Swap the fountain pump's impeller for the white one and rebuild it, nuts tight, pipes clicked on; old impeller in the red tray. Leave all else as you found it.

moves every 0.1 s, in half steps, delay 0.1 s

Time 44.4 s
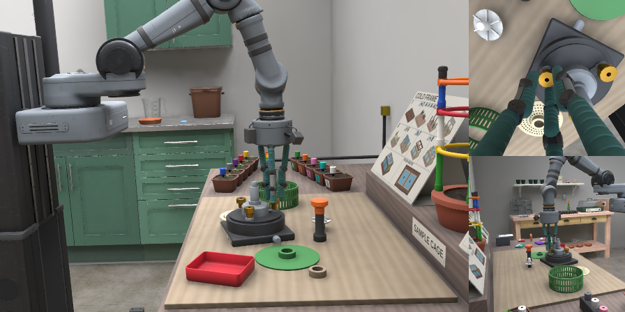C511 R526585555500600500483500401024e499459551

R500498500500500500510
R500498500500500500506
hold
hold
R500502500500526500500
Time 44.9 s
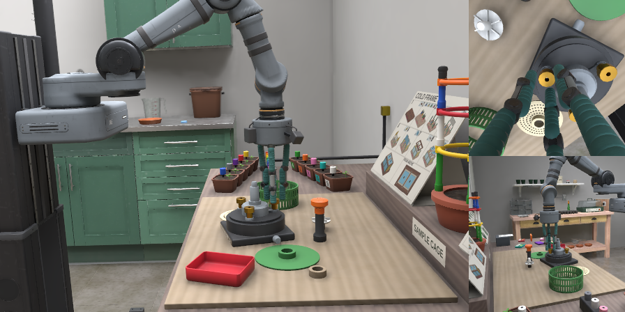C511 R526584555500600500483500401030e499458551

R500502500500568500500
R500500500500598500500
R500500500500608500500
R498500499500610500500
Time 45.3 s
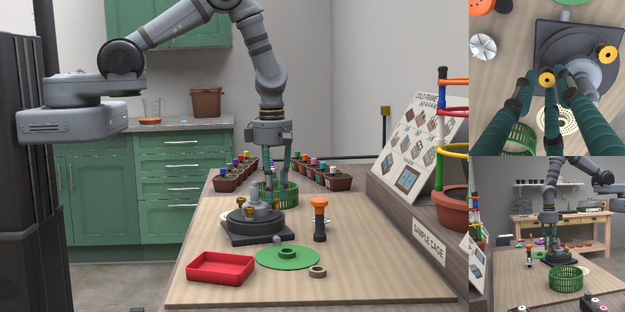C511 R526585555500600500443500418030e499458552

R498500499500612500500
R500500500500610500500
R499500502500610500500
R500500500500610500500
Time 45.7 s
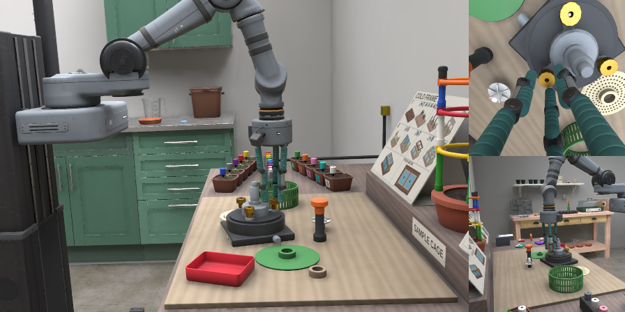C511 R526585555500600500401500487030e500458553

R500500500500610500500
R500500500500610500500
R500500500500610500500
R500500500500610500500
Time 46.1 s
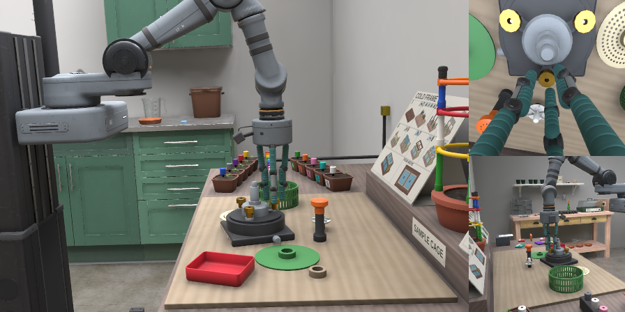C511 R526585555500600500423500564030e501457554

R500500500500608500500
R500500500500608500500
R500500500500610500500
R500500500500610500500
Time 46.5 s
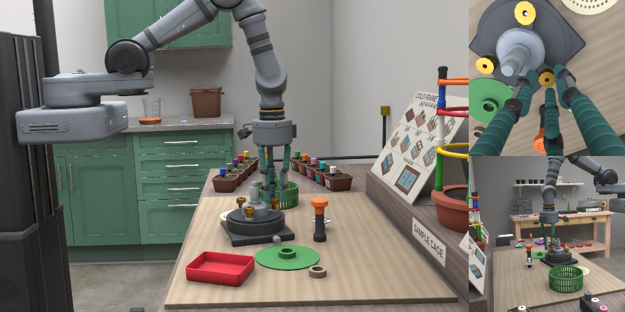C511 R526585555500600500495500600030e501457555

R500500500500608500500
R500500500500608500500
R500500500500610500500
R500500500498610499500
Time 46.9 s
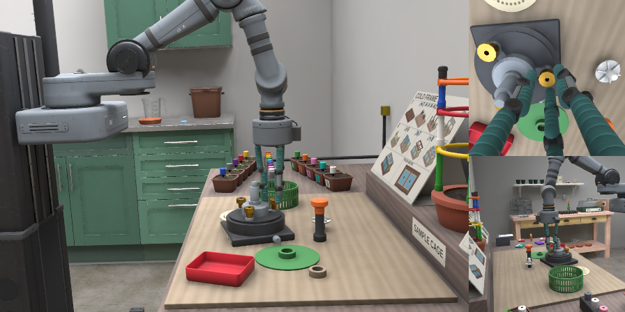C511 R526585555500600500570500571030e501457556

R500500500498610499500
R500500500500610500500
R500500500500608500500
R500500500500608500500
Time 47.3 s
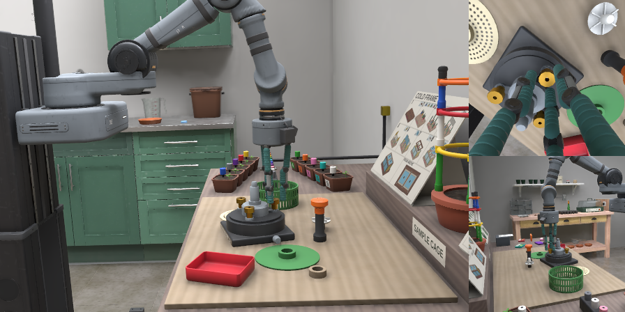C511 R526585555500600500600500496030e501457557

R500500500500610500500
R500500500500610500500
R500502500500608500500
R500502500498584499490
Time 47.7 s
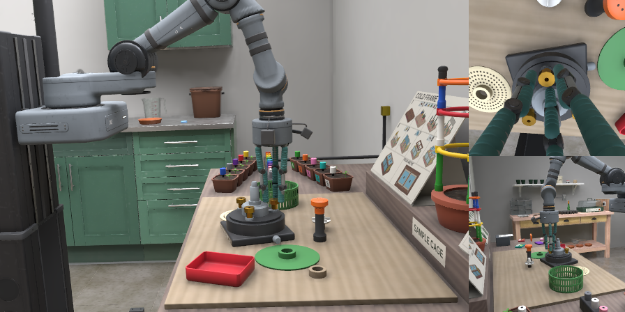C511 R526585555500600501565500424030e500458559

R500502500498540499500
R500502500500510500500
R500500500
R500500500500474500500
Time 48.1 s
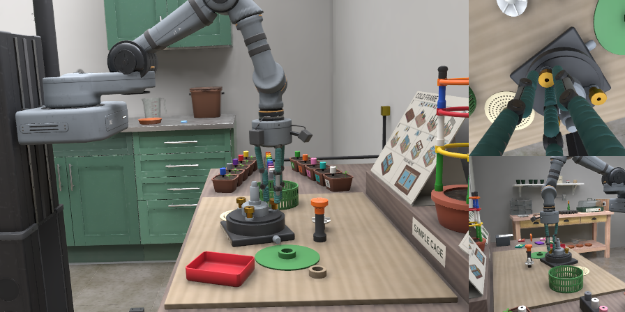C511 R526585555501600500531500405025e499459560

R500500500500430500495
R500500500500400500500
R500500500500392500500
R500500500498392499500
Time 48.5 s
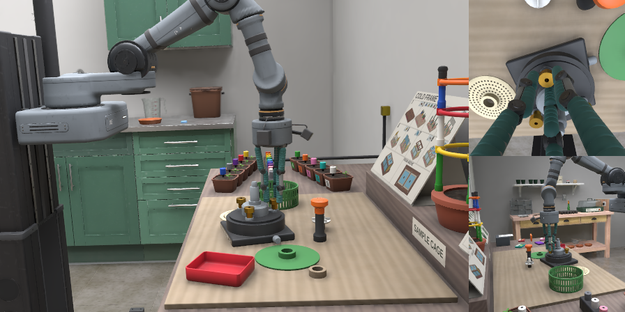C511 R526585555501600500569500428024e500458559

R500500500498390499500
R500500500500390500500
R500500500500390500500
R500500500500390500500
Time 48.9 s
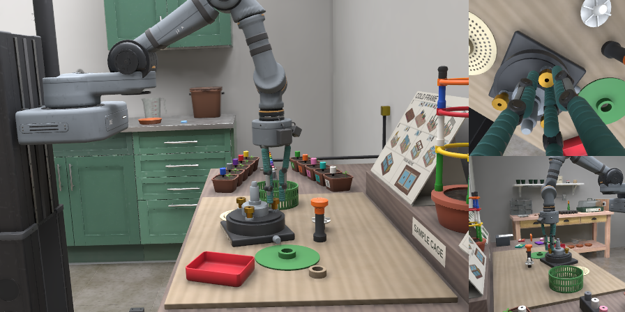C511 R526585555501600500600499501024e501458557

R500500500498390499500
R500500500498390499500
R500500500500390500500
R500500500500390500500
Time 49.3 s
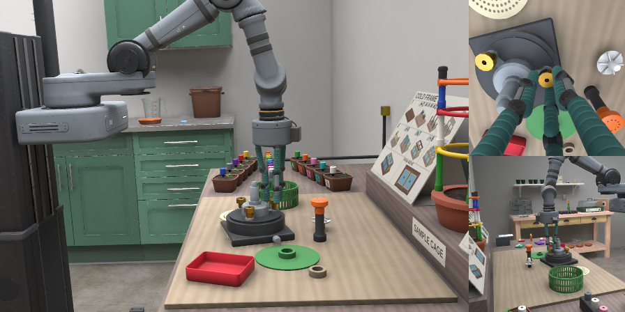C511 R526585555501600500566500575024e501457556

R500500500500392500500
R500500500498392499500
R500500500498390499500
R500500500500390500500
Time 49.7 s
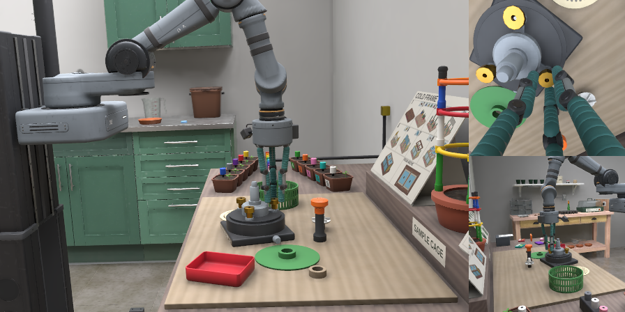C511 R526585555500600500490500600024e501457555

R500500500500390500500
R500500500498390499500
R500498500498390499500
R500498500500390500500
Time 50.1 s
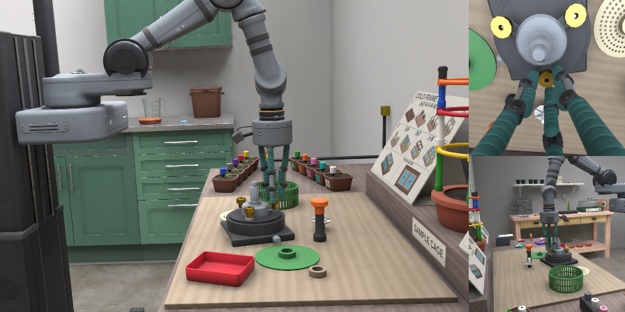C511 R526585555500600500420500560024e501458554

R500498500500390500500
R500498500498390499500
R500498500498390499500
R500498500500390500500
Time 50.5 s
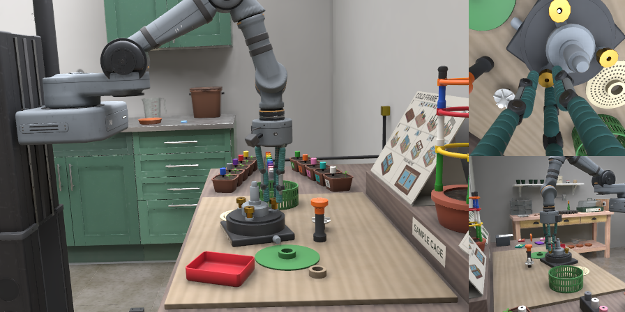C511 R526585555500600500402500481024e500458553

R500498500500390500500
R500498500498392499500
R500498500498390499500
R500498500500414500500
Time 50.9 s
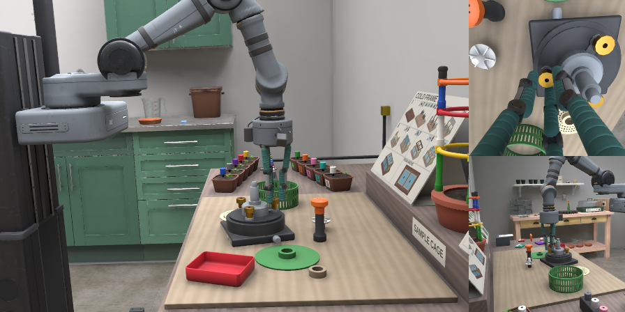C511 R526585555500600500447500415024e499459552

R500498500501460498500
R500498500501490498500
hold
hold
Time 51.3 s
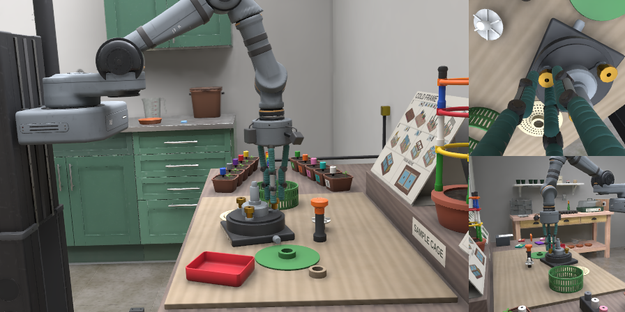C511 R526585555500600500484500401024e499459551

R500498500500500500510
R500498500500500500506
hold
hold
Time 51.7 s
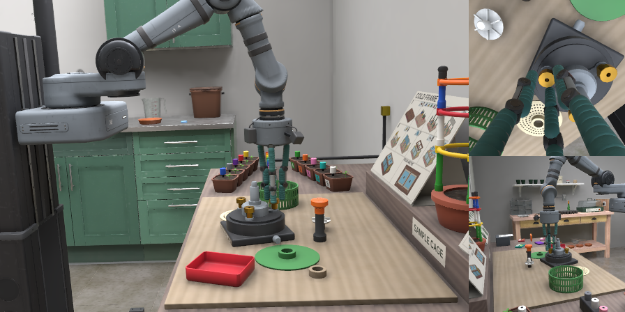C511 R526584555500600500484500401030e498459551

R500502500500526500500
R500500500500568500500
R500500500500598500500
R500500500500608500500
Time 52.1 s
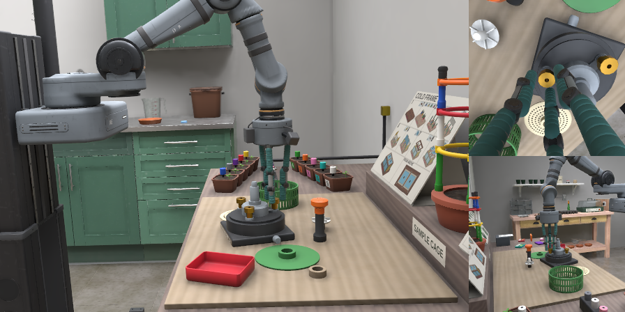C511 R526585555500600500461500408030e499458551

R497500501500610500500
R498500499500608500500
R500500500500608500500
R500500500500608500500
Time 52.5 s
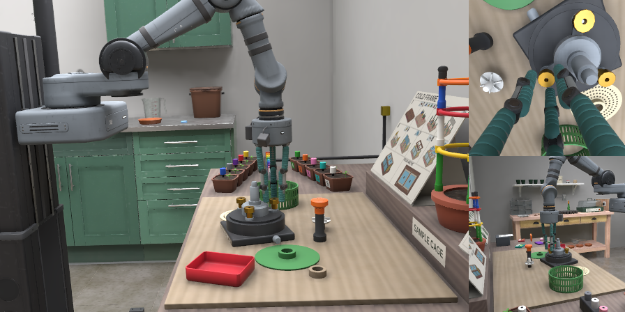C511 R526584555501600500406501466030e500458552

R500500500500608500500
R500500500500610500500
R500500500500610500500
R500500500500608500500
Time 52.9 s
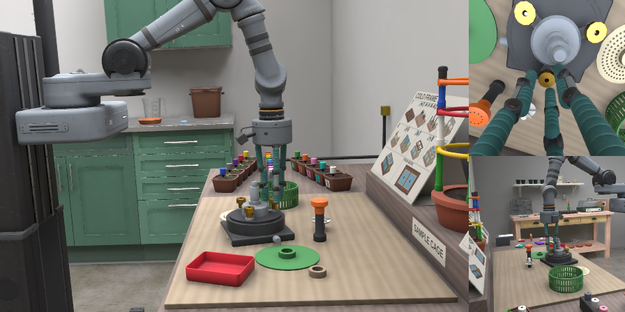C511 R526585555500600500411501545030e500457554

R500500500500608500500
R500500500500608500500
R500500500500608500500
R500500500500608500500
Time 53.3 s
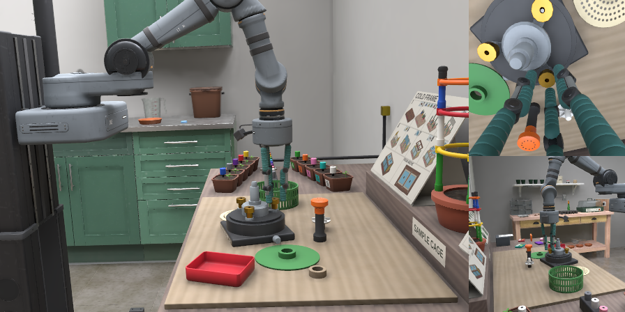C511 R526585555500600500472500596030e501457555

R500500500501608498500
R500500500501608498500
R500500500500608500500
R500500500500608500500
